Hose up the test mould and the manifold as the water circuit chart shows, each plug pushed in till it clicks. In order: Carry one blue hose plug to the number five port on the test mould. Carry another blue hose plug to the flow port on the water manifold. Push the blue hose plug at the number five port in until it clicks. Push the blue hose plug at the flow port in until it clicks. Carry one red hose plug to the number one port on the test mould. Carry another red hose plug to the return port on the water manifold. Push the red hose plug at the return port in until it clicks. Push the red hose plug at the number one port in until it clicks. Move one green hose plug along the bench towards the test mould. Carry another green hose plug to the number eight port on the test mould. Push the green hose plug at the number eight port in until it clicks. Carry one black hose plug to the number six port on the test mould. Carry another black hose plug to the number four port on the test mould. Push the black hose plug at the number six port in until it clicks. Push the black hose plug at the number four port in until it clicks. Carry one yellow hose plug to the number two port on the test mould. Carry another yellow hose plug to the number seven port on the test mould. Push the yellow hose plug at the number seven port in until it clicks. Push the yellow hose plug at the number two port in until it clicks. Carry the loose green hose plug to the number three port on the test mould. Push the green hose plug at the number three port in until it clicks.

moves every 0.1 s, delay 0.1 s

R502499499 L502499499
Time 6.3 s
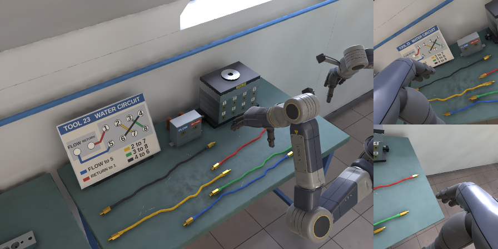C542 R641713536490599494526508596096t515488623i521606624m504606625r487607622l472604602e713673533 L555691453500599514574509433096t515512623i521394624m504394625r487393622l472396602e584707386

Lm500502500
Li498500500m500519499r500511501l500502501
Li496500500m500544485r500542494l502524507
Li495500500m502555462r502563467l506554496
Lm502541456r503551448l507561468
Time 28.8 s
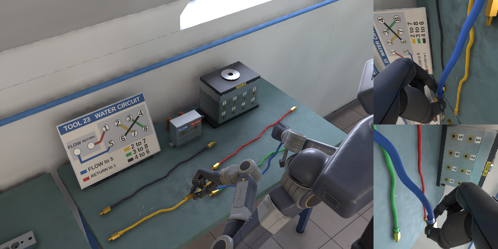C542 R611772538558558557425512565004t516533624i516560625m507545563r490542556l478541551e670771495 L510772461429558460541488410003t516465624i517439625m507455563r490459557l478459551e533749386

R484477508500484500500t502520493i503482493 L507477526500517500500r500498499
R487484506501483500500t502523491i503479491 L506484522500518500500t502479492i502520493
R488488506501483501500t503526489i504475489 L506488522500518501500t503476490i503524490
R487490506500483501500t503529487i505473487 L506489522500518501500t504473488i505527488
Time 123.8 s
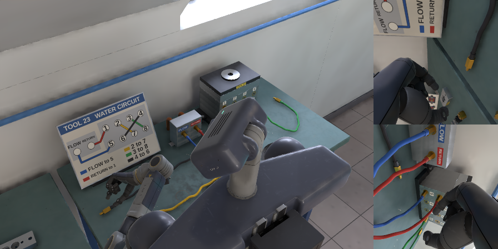C542 R545762531567558547436512576018t515524625i515570625m506544574r490540566l479539559e566773439 L435774453442558442564488424019t515477624i515429626m506457574r490460566l479461559e452759394

hold
hold
hold
hold
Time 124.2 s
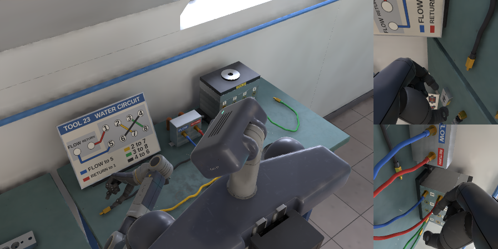C542 R545763531566558547436512576018t515524625i515570625m506544574r490540566l479539559e566773439 L434774453442557442564488424019t515477624i515429626m506457574r490460566l479461559e452759394

L496506503
L493514509
L490522514
L487527517501501500500
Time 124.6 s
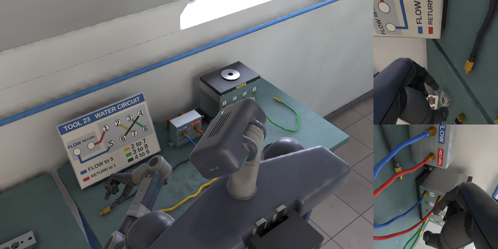C542 R544762531566558547436512576018t515524625i515570625m506544574r490540566l479539559e566773439 L433776455442557442564488424019t515477624i515429626m506457574r490460566l479461559e452759394

L487527516
L489525514
L493522509
L497520504
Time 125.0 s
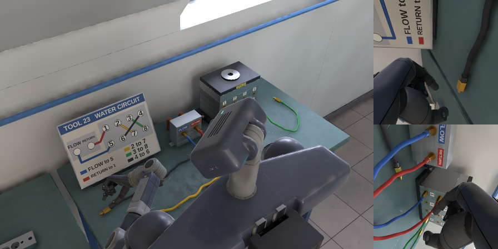C542 R544762531566558547436512576018t515524625i515570625m506544574r490540566l479539559e566773439 L427789463442557442564488424019t515477624i515429626m506457574r490460566l479461559e453758397

L499519501
L500518499
L500517499
L500515499
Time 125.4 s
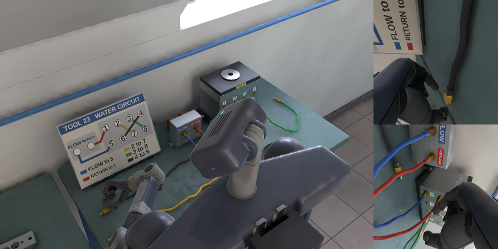C542 R545762531566558547436512576018t515524625i515570625m506544574r490540566l479539559e566773439 L426797464442558442564488424019t515477624i515429626m506457574r490460566l479461559e455758397

L500508499
L500502499
hold
Li501500500
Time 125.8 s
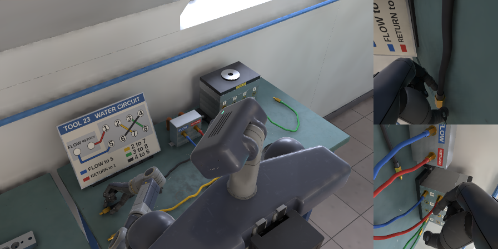C542 R545762531566558547436512576018t515524625i515570625m506544574r490540566l479539559e566773439 L426801464442558443564489424019t515477624i514430625m506457574r490460566l479461559e456759397

Lt500496500i501505500
Lt500495500
Li501505500
Lt500496500i501506500
Lt500496500i501507500
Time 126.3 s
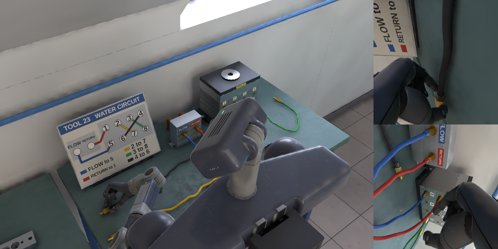C542 R545763531566558547436512576018t515524625i515570625m506544574r490540566l479539559e566773439 L426801464441558443563489424014t516473624i514431626m506457574r490460566l479461559e456759397

Lt499496500i501507500
Lt499496500i501508499
Lt499496500i501509499
Lt500496500i501509499
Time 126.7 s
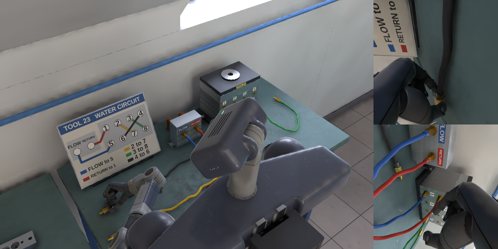C542 R545762531566558547436512576018t515524625i515570625m506544574r490540566l479539559e566773439 L426801465441558443563489423007t515469624i515436626m506457574r490460566l479461559e456759397

Lt501494498i502509497
Lt503481493i504521492m500500498r500499498l500500498
Lt504469486i506531484m500500497r500500497
Lt504466484i506533483l501500497
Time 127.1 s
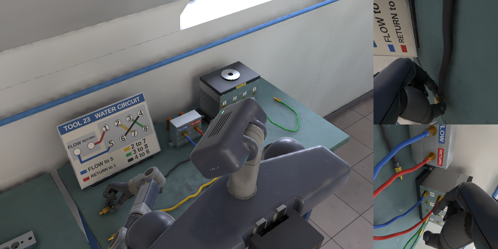C542 R545762531566558547436512576018t515524625i515570625m506544574r490540566l479539559e566773439 L426801464441558443563489423004t515467624i516440626m506457574r490460565l479461559e456759397

Lm500500497r500500497
L501500498i506533483m500500497r500500497l501499498
L501492498m500500497l500500498
R499499499 L499483497m500500497r500500497l500500498
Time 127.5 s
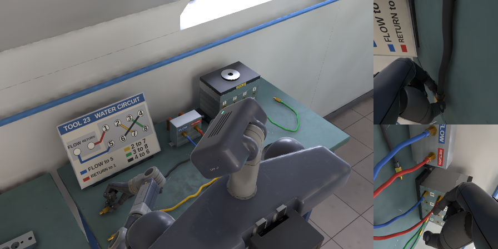C542 R545762531566558547436512576018t515524625i515570625m506544574r490540566l479539559e566773439 L426801464442558443563489424002t515466624i516440625m506456570r490460562l479460556e456759397

R491499497 L493477493t503474489i504527488m500500497l500500498
R481499494 L487478487t502482494i503519493m500500497r500499497l500499498
R469499492 L479486481t502485495i502516494m500500497r500499497l500499498e487503482
R459499491 L472494475m500500497l500499498e487505476
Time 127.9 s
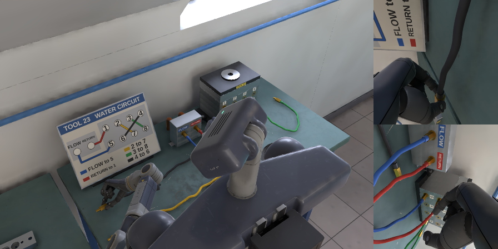C542 R541763530567558547436512576018t515524625i515570625m506544574r490540566l479539559e564772440 L423793462442558443563488423003t515466624i517440626m506456566r490460559l479460553e453759394

R456500490 L469498473m500499498r500499499
R456501490 L469498474
R456506490 L470498473
R457511491 L471498473m500499499r500498499l500499499
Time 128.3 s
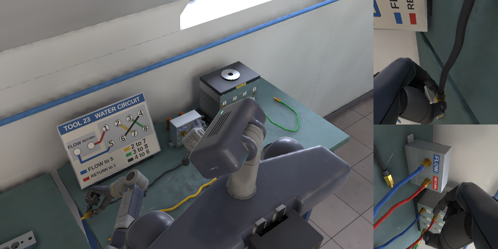C542 R522763526567558547436512576018t515524625i515570625m506544574r490540566l479539559e558770446 L410791451442558443563488424004t516466624i516440626m506456563r490459557l478459551e449762383

R460518491 L473497475
R463524492 L475496478
R469528493500500500500 L479497481
R475528494 L483497485e496500488
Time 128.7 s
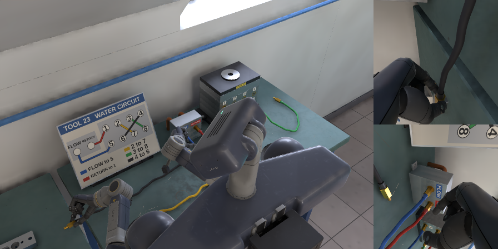C542 R504771523567558547436512576018t515524625i515570625m506544574r490540566l479539559e550767449 L398790440442558443563488424004t516467624i516440626m506455562r490457556l478458550e449765373

R482523496 L488497489
R489516497 L492498492
R495508498 L497499495
hold
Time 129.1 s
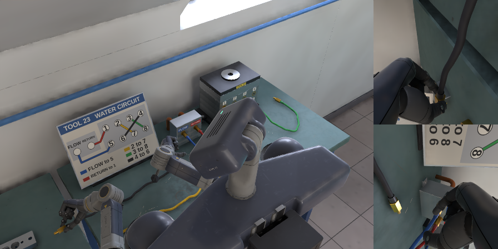C542 R495781521567557547437512576018t515524625i515570625m506544574r490540566l479539559e547765449 L392790435442558443563488424004t516467624i516440626m506455562r490457556l478458550e448765368

hold
hold
L501499500
hold
R503500500 L502499501
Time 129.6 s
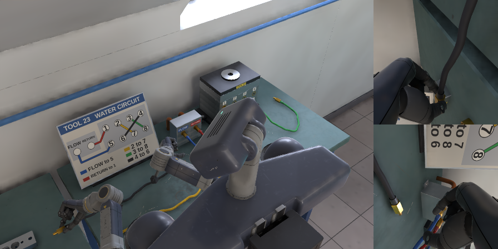C542 R494781521567558547436512576018t515524625i515570625m506544574r490540566l479539559e546765449 L391790435442558443563488424004t516467624i516440626m506455562r490457556l478458550e448765368

hold
hold
R501499500
hold
R501501500
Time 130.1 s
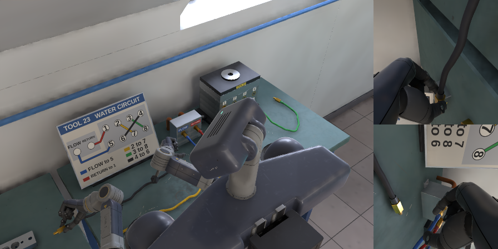C542 R495781521567558547436512576018t515524625i515570625m506544574r490540566l479539559e547766448 L392790436442558443563488424004t516467624i516440626m506455562r490457556l478458550e448765368

R499509498
R498519497
R497526496
R497528496
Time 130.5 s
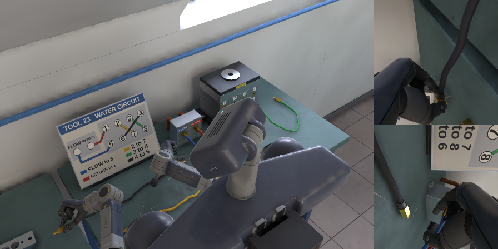C542 R494786521567558547436512576018t515524625i515570625m506544574r490540566l479539559e547766448 L391790435442558443563488424004t516467624i516440626m506455562r490457556l478458550e448765368

R498525497
R499521498
R500519499
R501516499
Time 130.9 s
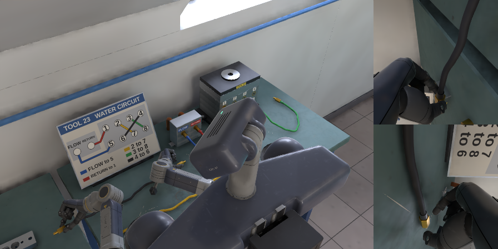C542 R492798519567557547436512576018t515524625i515570625m506544574r490540566l479539559e547767446 L391790436442558443563488424004t516467624i516440626m506455562r490457556l478458550e448765368

R502509499
hold
hold
hold
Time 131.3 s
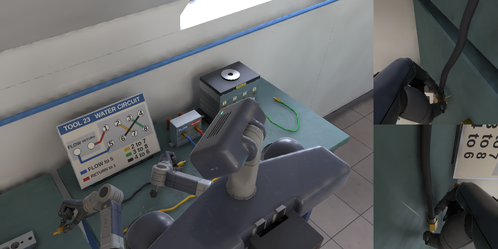C542 R493801519567557547436511576018t515524625i515570625m506544574r490540566l479539559e547767446 L392790435442558443563488424004t516467624i516440626m506455562r490457556l478458550e448765368

Rt500505500i501497501
Rt500506500i501496501
Rt500506500i501495500
R502502500t500505500i501493500
Rt500505500i501492500
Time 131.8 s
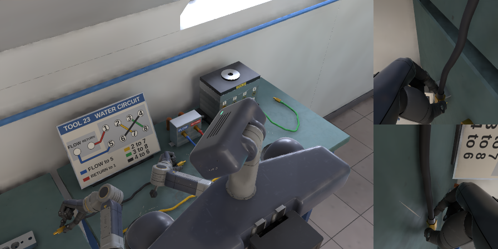C542 R492801519567557548436511576012t515529625i515569626m506543574r490540566l479539559e547767446 L391790435442558443563488424004t516467624i516440626m506455562r490457556l478458550e448765368

Rt500505500i501493500
Rt500505500i501491499
Rt500500499
Rt501513496i503483495m500500499r500500499l500500499
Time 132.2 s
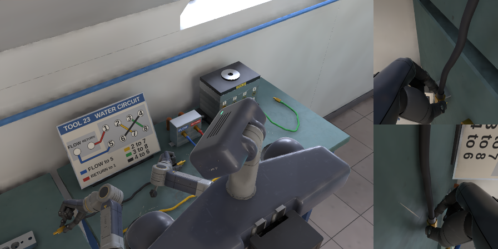C542 R492801520567557548436511576005t515533625i515564627m506543574r490540566l479539559e547767446 L391790435442558443563488424004t516467624i516440626m506455562r490457556l478458550e448765368

Rt503526489i505472488m500500497r500500497l501500497
Rt504536483i507465482
Rm500500497r500500497
R502501498i506466482m500500497r500500497l501500498
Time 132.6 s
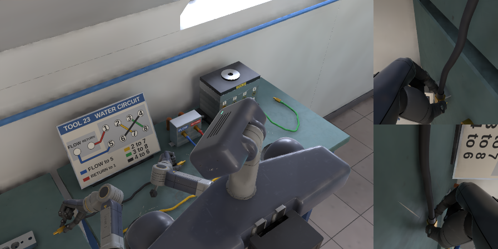C542 R492801520567557547436511576002t515535624i516560626m506544572r490540563l479539557e547767446 L392790435442558443563488424004t516467624i516440626m506455562r490457556l478458550e448765368

R502491499m500500497l500500498
R503480499m500500497r500500497l500500498 L502499500
R504471501t503527488i505472487m500500497r500500497l500500498 L505496502500501500500
R508468503500499500500t502519493i503480492m500500497l500501498 L510492505500502500500
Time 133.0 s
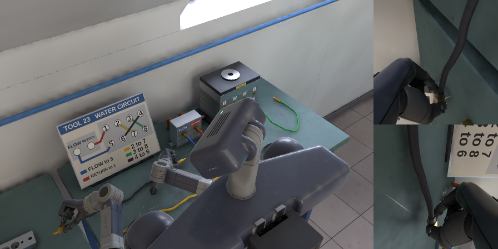C542 R493796520567558547436512576002t515535624i516560626m506544568r490540560l479539554e547767446 L392790436442558443563488424004t516467624i516440626m506455562r490457556l478458550e448765368

R515469507500496500500t502516495i503483494m500500497r500501497l500501498 L521485512500505500500
R522471511500493500500i503483494m500500497l500501498 L531479519500508500500
R526472513500492500500t501517494m500500497 L537475523500509500500
R527473514500492500500m500501498r499501499l500501499 L539473525500509500500
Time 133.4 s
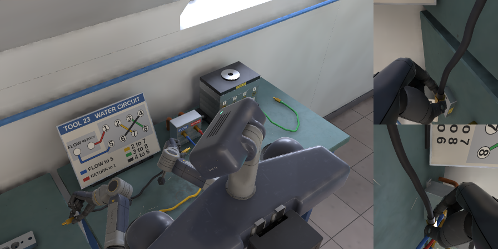C542 R498784523564558551432512572003t516534625i516561626m507544565r491541557l479540552e552768446 L399784441438558447558488419004t516467624i516440626m506455562r490457556l478458550e448765371

R527474514500492500500 L539473525500509500500
R526474513500492500500 L538474524500509500500e494489525
R524474511501492500500r500502499l500501500 L538474524500509500500e494487528
R521474509501491500500 L537474524500509500500
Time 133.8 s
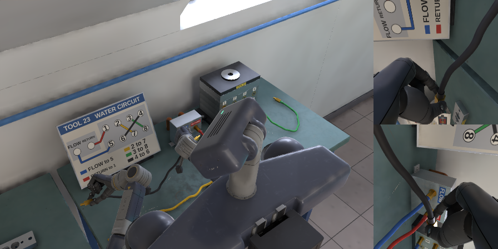C542 R510771530556558559422512562003t516534624i516561626m507545563r490541556l478541551e558770444 L418771454430558458544488411004t516467624i516440626m506455562r490457556l478458550e447762380

R516477504500490499500 L534477522500510500500
R510480500500489499500 L530480519500513500500
R506484497500487500500 L525484514500515500500
R503487496500485500500 L520487511500517500500
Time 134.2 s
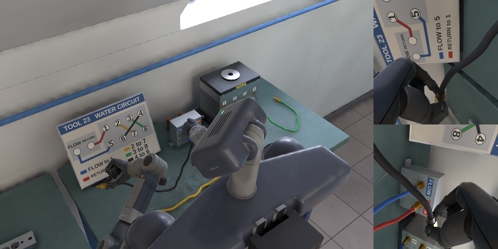C542 R516762532546557568413512548003t516534624i516561626m507545563r490543556l478542551e561771444 L432762464424558471528488405004t516467624i516440626m506455562r490457556l478458550e446758390

R501488495500484500500 L518488510500518500500
R500488494500484500500 L517489510500518499500t500482493i502517494
R499489493500484500500 L517489510500518499500t500483494i502515495r499500500
R498489492500484500500t501519493i503481493 L517489510501518500500t500482493i502517494e493496498
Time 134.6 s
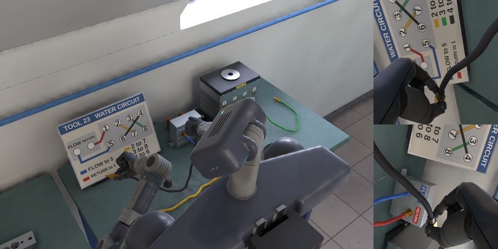C542 R516757530528557577404512526003t516534624i516561626m507545563r490543556l478542551e564771443 L440757470419558492501488401004t516466624i516440626m506455562r490457556l478458550e446757390

R498489491499484500500t501517494i503483494 L517489510501518500500t502479492i504521492
R498489491499484500500t501519493i503481493 L517489510500518500500t501482494i503518494
R497489491500484500500t501522491i503478491 L517489510500518500500
R497488492500484500500t502525489i504475489 L517488510500518500500t502479492i503521492
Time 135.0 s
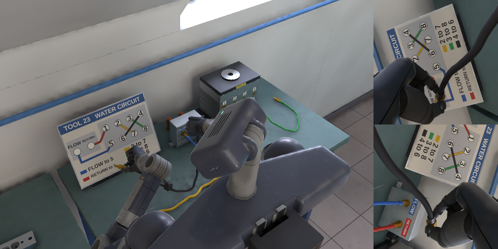C542 R514752527509558581401512502003t516534624i516561626m507545563r490543556l478542551e566771444 L447752475420558515474488404004t516466624i516440626m506455562r490457556l478458550e443756389

R497488492500484500500t501518493i503482493m500500499l500500499 L517488510500518499500t502476490i504524489
R497489492500484501500t501520492i504480492 L517488511500518499500t502473488i504527487
R497489492500484501500t501524491i504477491 L516489511501518500500t503470486i502530485
R497489492500484500500t501521492i504480492 L515489510501518500500t506467484i503532483
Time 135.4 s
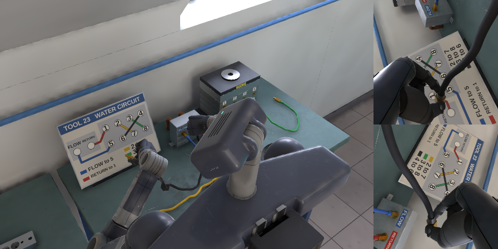C542 R511747524488557581403512477003t516534624i516560626m507545562r490543556l478542550e567770448 L455747481427558536449488415003t514466624i518441626m506455562r490457556l478458550e440754390

R497488492500484500500t501517494i503484494 L516489510500518500500i505532483
R497489492500484500500 L516489511500518500500
R497490493499485500500 L515490510500516499500
R497491494499487500500i502483494m500500501l501500501 L512491508500514499500
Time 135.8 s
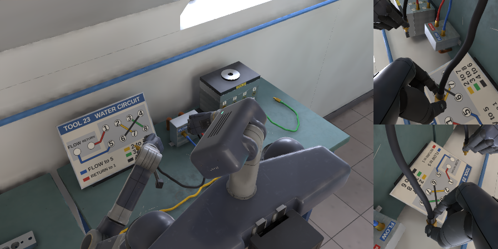C542 R509743521469557576412512454003t516534624i516561626m507545562r490543556l478542550e568767454 L463743487439558554428488432003t517466624i516441625m506455562r490457556l478458550e437750391

R498493495500491500500 L509493506500511500500
R499495496500494500500 L506495503500508500500
L504497500t501473488i505525489
R500498498500499500500 Lt500481493i503517494m500500499r500499499
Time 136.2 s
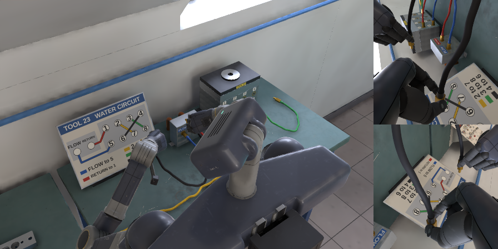C542 R508740519459558571418512443003t516535624i516561626m507545563r490543556l478542551e569765458 L467740490448558562419488443003t517466624i516441625m506455562r490457556l478458550e435747392

R500499499 Lt499484494i502514495
Li503515495m500501500
Lm500500501
hold
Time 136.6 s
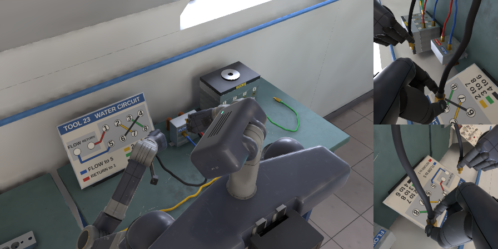C542 R508740519459558571419512443003t516535624i516561626m507545563r490543556l478542551e569765459 L467740490448558562419488443003t517466624i516440626m506455562r490456555l478458550e435747393

R499499498
L500500498
hold
hold
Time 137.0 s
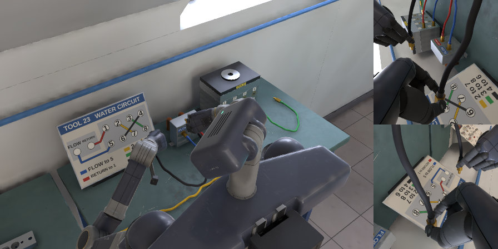C542 R507740519459558571419512443003t516535624i516561626m507545563r490543556l478542551e568765459 L466741490448558562419488443003t516465624i517439626m506455562r490456555l478458550e435747392

hold
Lt500485495i502517494r500501501 B500498500
B500494500
B500487500
B499480500
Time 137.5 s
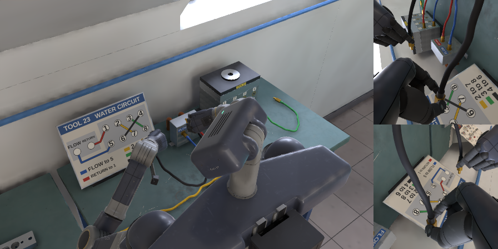C542 R508740519459558571419512443003t516535624i516561626m507545563r490543556l478542551e569765459 L467740491448558562419488443004t516466624i517439626m506455562r490457556l478458550e436747393

B499473500
R504500500 B499466500
B499460500
B499455500
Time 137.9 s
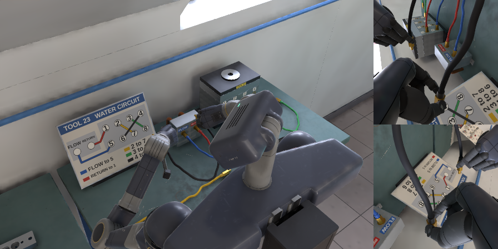C542 R517740525459558571419512443003t516535624i516561626m507545563r490543556l478542551e579765466 L476740497448558563419488443004t516466624i517440626m506455562r490457556l478458550e446747399

B499451500
B499446500
B499442500
B499439500
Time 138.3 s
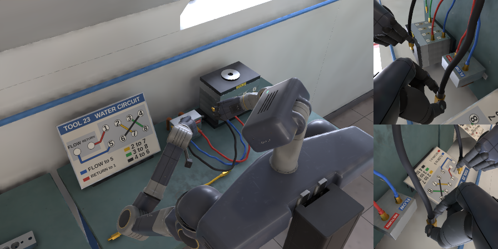C542 R538740539459558571419512443003t516535624i516561626m507545563r490543556l478542551e597765477 L497741510448558562419488443004t516466624i517440626m506455562r490457556l478458550e463747411

B499436500
B498434500
B498433500
B499433500
